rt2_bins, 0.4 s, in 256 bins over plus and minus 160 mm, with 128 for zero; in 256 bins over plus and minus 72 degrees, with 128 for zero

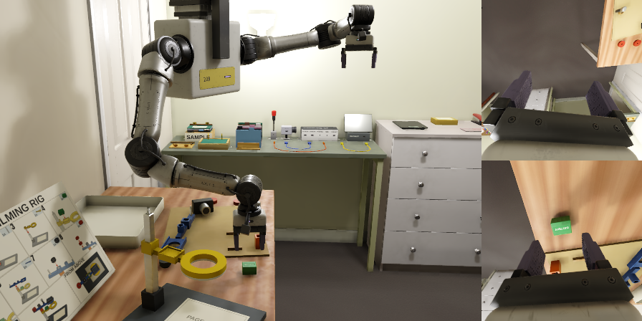R 453 -311 95, 0 0 -100, -77 -64 0, 64. L 522 280 592, 4 -7 -100, -97 -25 -2, 94. Base. Camera 1120 -1256 691, -57 77 -28, 81 59 0

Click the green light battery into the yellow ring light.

0 128 129 97 127 128 127 80 128 128 128 128 128 128 0 128 128 128
